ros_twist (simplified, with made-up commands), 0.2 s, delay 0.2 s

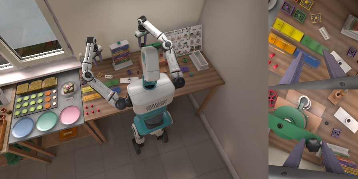R 580 -156 328, 0 0 -100, -20 98 0, 45. L 538 293 308, 0 0 -100, 56 -83 0, 53. Base. Camera -533 294 1391, 52 -15 -84, -36 -93 -5

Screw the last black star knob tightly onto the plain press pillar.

right_twist: {linear: {x: 0.000, y: 0.000, z: 0.000}, angular: {x: 0.00, y: 0.00, z: -0.48}}
right_gripper: {position: 0.029}
left_twist: {linear: {x: 0.000, y: 0.000, z: 0.000}, angular: {x: 0.00, y: 0.00, z: 0.00}}
left_gripper: {position: 0.053}
cmd_vel: {linear: {x: 0.000, y: 0.000}, angular: {z: 0.00}}
